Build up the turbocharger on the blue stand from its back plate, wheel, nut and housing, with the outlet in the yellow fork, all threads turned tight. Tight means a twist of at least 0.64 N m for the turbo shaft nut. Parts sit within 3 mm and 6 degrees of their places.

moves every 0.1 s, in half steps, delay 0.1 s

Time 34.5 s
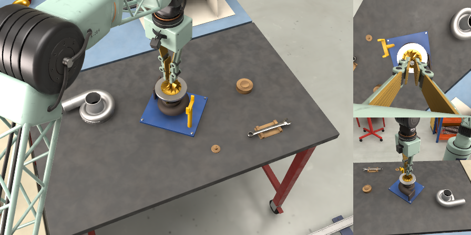C556 R487730453500600500425500566011e439603354

R500504500500584500500
R500504500500584500500
R500504500500584500500
R500504500500584500500
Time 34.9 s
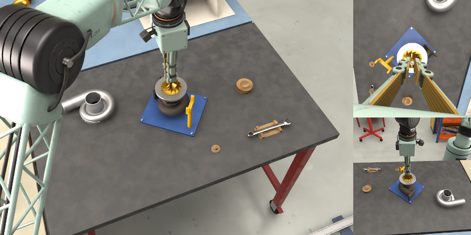C556 R487730453500600500477500597011e439603354

R500504500500584500500
R500504500500584500500
R500504500500584500500
R500504500500582500500
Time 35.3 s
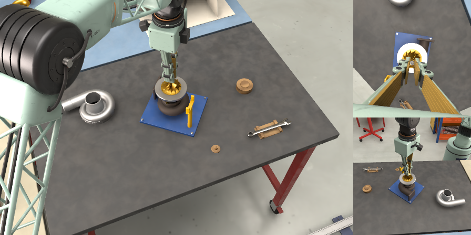C556 R487730453500600500538500592011e439603354

R500504500500582500500
R500504500500584500500
R500504500500584500500
R500504500500584500500
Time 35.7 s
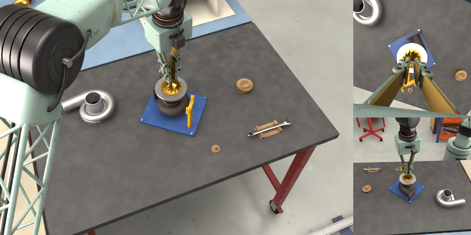C556 R487730453500600500585500553011e439603354

R500504500500584500500
R500504500498584500500
R500504500498580500510
R500504500500554500508
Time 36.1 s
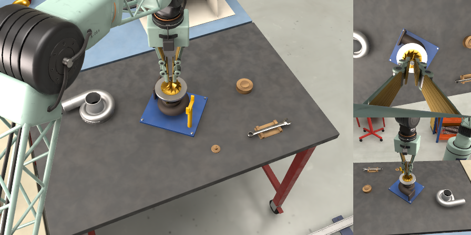C556 R487730453500600500600500494011e439603354

hold
R500500500500504500500
hold
R500500500
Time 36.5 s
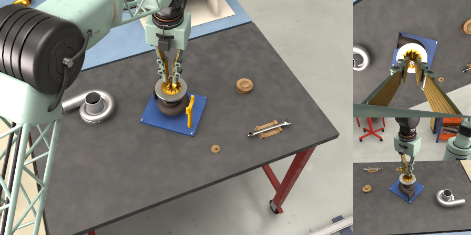C556 R487731453500600500597500477020e439603354

hold
hold
hold
R500500500500466500500
R500500500500432500500
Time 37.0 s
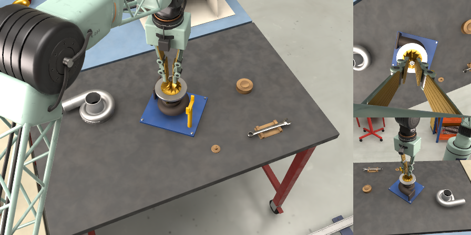C556 R487731453500600500597500477020e439603354

R500500500500416500500
R500500500500416500500
R500500500500418500500
R500500500500418500500
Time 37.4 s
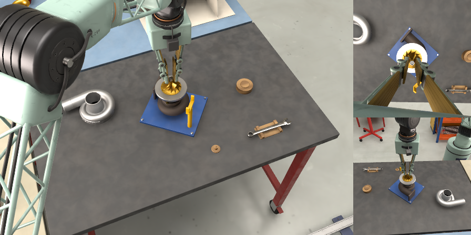C556 R487731453500600500594500533020e439603354

R500500500500418500500
R500500500500418500500
R500500500500418500500
R500500500500418500500
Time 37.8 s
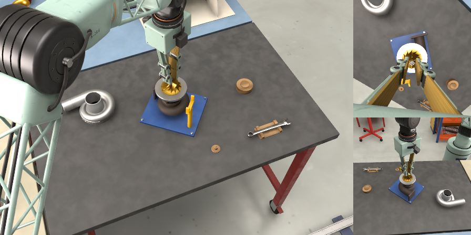C556 R487731453500600500558500582020e439603354

R500500500500418500500
R500500500500418500500
R500500500500418500500
R500500500500418500500
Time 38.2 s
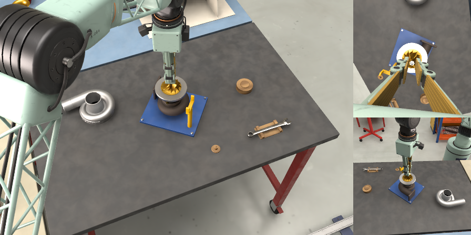C556 R487731453500600500500500600020e439603354

R500500500500418500500
R500500500500418500500
R500500500500418500500
R500500500500418500500
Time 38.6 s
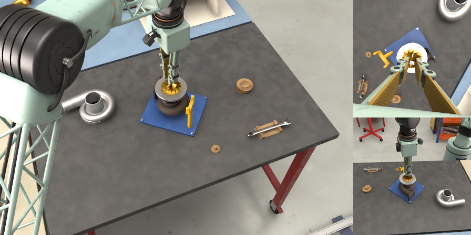C556 R487731453500600500441500581020e439603354

R500500500500418500500
R500500500500418500500
R500500500500418498500
R500500500500418498500
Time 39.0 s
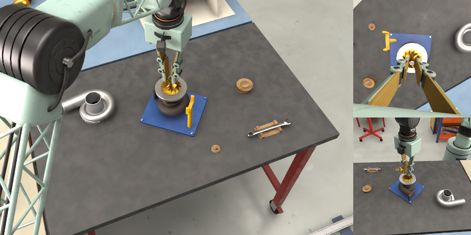C556 R487731453500600500405500532020e439603354

R500500500500418500500
R502500500500418500500
R500500500500418500500
R500500500500418500500
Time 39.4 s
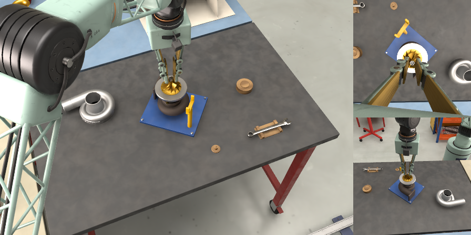C556 R487731453500600500404500471020e439603354

R500500500500418500500
R500500500500418500500
R500500500500418500500
R500500500500418500500
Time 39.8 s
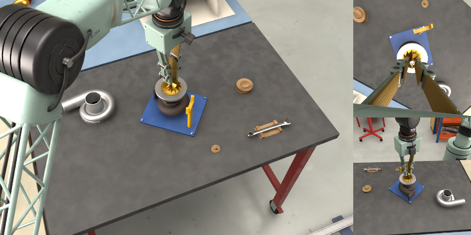C556 R487731453500600500439500421020e439603354

R500500500500418500500
R500500500500418500500
R500500500500424500500
R500500500500436500480
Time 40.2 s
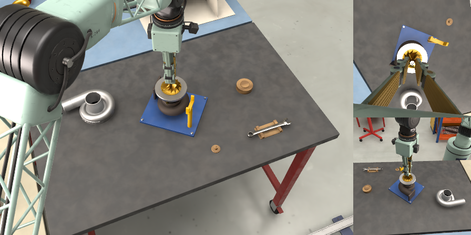C556 R487731453500600500496500400020e439603354

R500500500500458500500
R500500500500482500500
hold
hold
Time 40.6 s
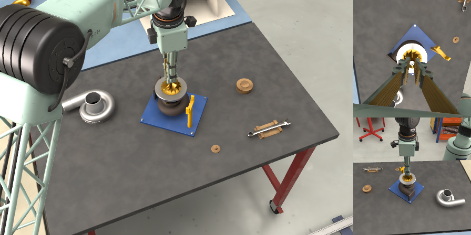C556 R487731453500600500529500404012e439603354

R500500500500536500500
R500500500500570500500
R500500500500582500500
R500500500500582500500
